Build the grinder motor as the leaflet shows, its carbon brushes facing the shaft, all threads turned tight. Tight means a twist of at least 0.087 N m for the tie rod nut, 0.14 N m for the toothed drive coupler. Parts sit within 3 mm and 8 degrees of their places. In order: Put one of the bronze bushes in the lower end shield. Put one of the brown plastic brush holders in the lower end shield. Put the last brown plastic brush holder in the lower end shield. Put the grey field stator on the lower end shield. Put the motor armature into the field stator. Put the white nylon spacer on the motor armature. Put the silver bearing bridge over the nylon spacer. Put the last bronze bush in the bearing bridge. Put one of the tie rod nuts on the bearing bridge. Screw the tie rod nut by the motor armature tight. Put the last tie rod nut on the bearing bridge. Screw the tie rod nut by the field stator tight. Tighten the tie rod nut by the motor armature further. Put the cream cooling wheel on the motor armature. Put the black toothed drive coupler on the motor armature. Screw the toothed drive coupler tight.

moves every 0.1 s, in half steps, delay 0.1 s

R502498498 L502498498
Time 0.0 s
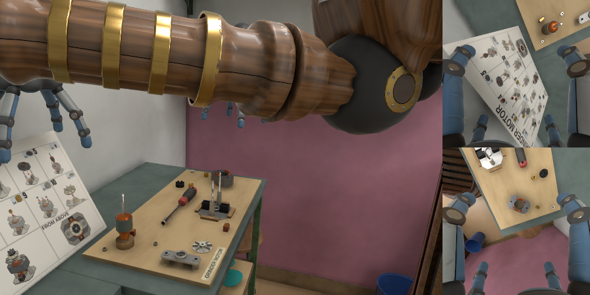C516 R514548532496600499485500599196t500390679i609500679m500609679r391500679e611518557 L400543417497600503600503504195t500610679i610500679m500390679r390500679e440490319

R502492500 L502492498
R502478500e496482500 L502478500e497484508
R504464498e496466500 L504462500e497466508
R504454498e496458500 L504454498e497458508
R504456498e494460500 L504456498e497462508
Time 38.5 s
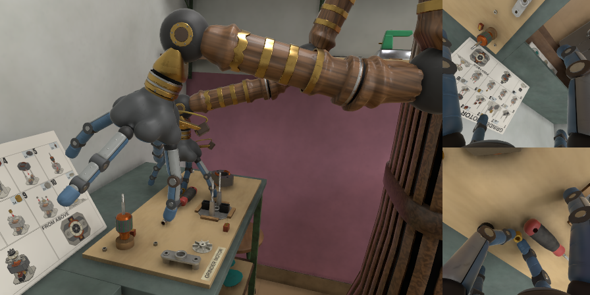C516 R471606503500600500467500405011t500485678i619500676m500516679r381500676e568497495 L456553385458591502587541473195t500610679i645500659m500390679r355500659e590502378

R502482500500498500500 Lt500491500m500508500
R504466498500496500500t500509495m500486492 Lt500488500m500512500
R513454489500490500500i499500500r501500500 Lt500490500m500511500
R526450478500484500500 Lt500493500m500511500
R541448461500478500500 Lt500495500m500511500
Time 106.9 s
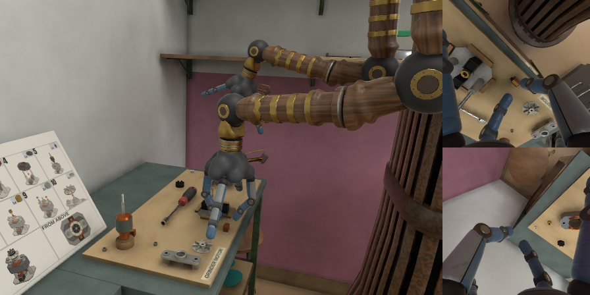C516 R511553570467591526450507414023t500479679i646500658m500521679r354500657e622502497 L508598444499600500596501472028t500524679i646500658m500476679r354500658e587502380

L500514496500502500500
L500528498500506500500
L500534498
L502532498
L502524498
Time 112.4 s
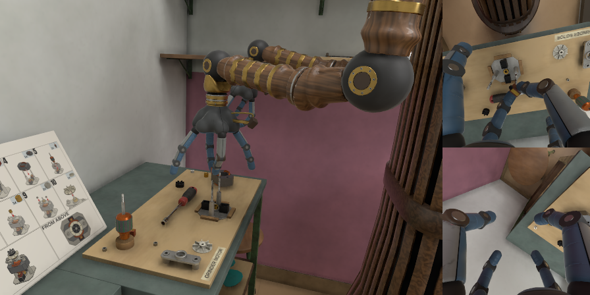C516 R511553570467591526450507414106t500436679i561500679m500561679r439500679e622502497 L497573465499600500523500403008t500514678i616500677m500486679r384500677e566503385

L488518525500536500500
L486524525500536500500
L488532523502536500500
L489542519502536500500
L489552515502534500500
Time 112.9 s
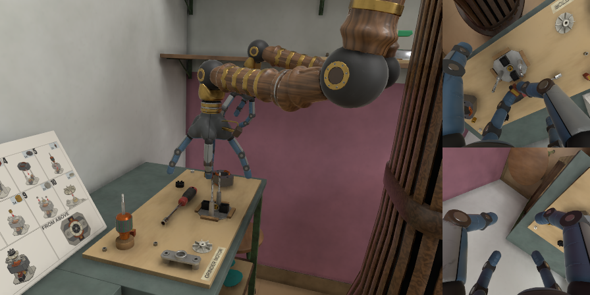C516 R511553570467591526450507414104t500438679i562500679m500562679r438500679e623502497 L494581472500600499489499401008t500514678i616500677m500486679r384500677e557502390

L493562510502528500500
L498568506502522502500
L502560500502512502500
L502546498
L502524496
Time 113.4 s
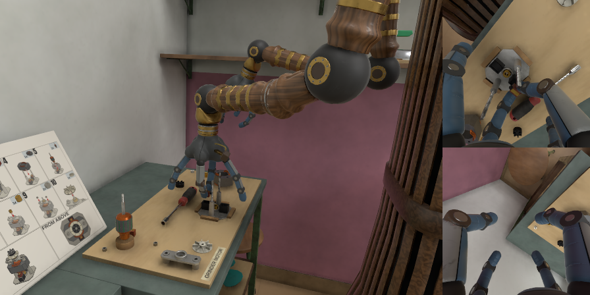C516 R511553570467591526450507414104t500438679i562500679m500562679r438500679e623502496 L493598474499600500472500404008t500514678i616500677m500486679r384500677e552501392

L502506496
hold
L500498498500500500500
hold
hold
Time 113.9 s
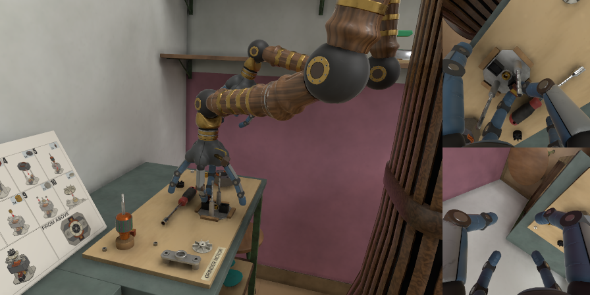C516 R511553570467591526450507414104t500438679i562500679m500562679r438500679e623502496 L493598474499600500472500404008t500514678i616500677m500486679r384500677e552501392

L502502498500506500500
L502504500500510500500
L502506500
L502506498
L502506496
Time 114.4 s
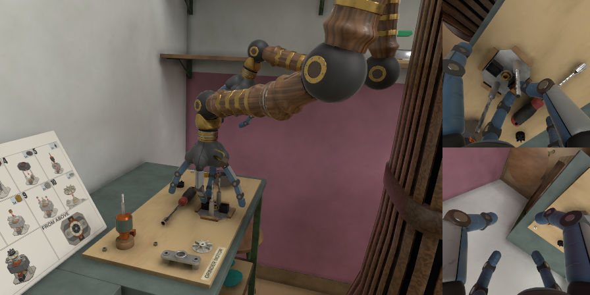C516 R511553570467591526450507414104t500438679i562500679m500562679r438500679e623502496 L493600475499600500468500405008t500514678i616500677m500486679r384500677e551501393

L500504496
L500504498
L500506498
hold
hold
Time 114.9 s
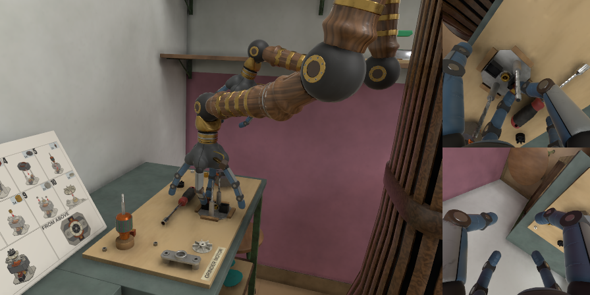C516 R511553570467591526450507414104t500438679i562500679m500562679r438500679e623502496 L493601475499600500468500405008t500514678i616500677m500486678r384500677e551500393

L502492496
L502482496
L500484498
L502492496
hold
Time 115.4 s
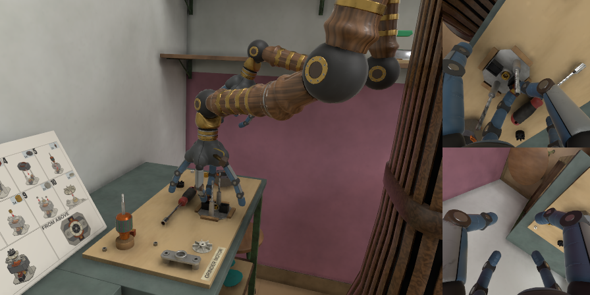C516 R511553570467591526450507414104t500438679i562500679m500562679r438500679e623502497 L493598474499600500468500405009t500514678i616500677m500486678r384500677e552501392

hold
L502502500
L502506500
L502506498
L502506498
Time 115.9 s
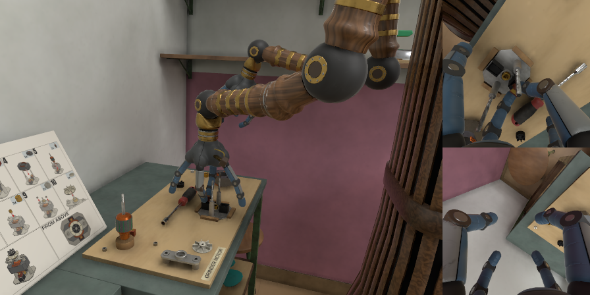C516 R511553570467591526450507414104t500438679i562500679m500562679r438500679e623502497 L493599475499600500468500405009t500514678i616500677m500486678r384500677e552501393

L502506498
L502506498
L500504498
L500504498
hold
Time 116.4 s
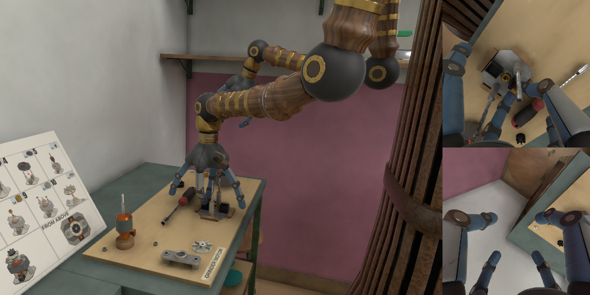C516 R511553570467591526450507414104t500438679i562500679m500562679r438500679e623502496 L493601475499600500468500405008t500514678i616500677m500486678r384500677e551500393

hold
L502502496t500493496m500510494
Lt500498499m500504498
Lt500501500m500499500
Lt500501500m500499500
Lt500502500m500498500
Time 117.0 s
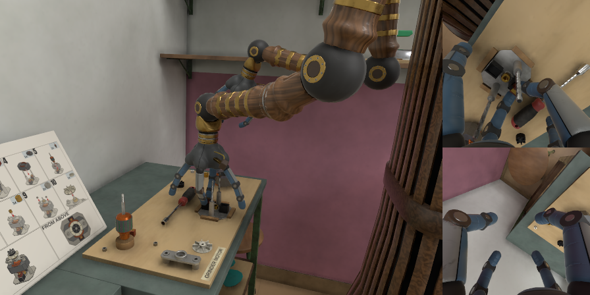C516 R511553570467591526450507414104t500438679i562500679m500562679r438500679e623502497 L493601475499600500468500405011t500516678i616500677m500484679r384500677e551501393

Lt500503500m500498500
Lt500506500i506500497m500493500r494500497
Lt500513500i517500491m500486500r483500491
Lt500516500i523500486m500481500r477500486
Lt500517501i518500488m500482501r482500488
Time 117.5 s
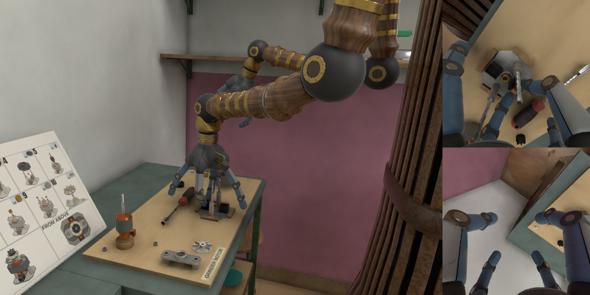C516 R511553570467591526450507414104t500438679i562500679m500562679r438500679e623502497 L493602475499600500468500405031t500526678i627500672m500475678r373500672e551501393

Lt500517501i513500490m500483501r487500490
Lt500517500i508500493m500483500r492500493
Lt500517500i506500495m500483500r494500495
Lt500514500m500484500
hold
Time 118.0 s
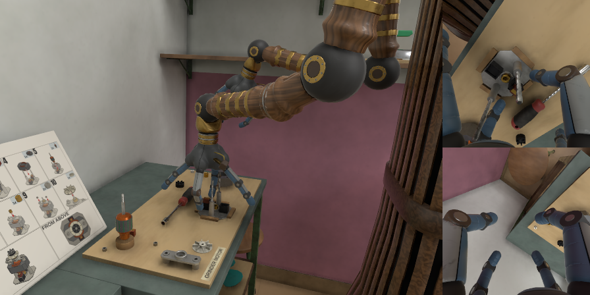C516 R511553570467591526450507414104t500438679i562500679m500562679r438500679e623502496 L493601475499600500468500405086t500554679i645500658m500448679r355500658e551501393

hold
hold
hold
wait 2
L502496498
L502488498
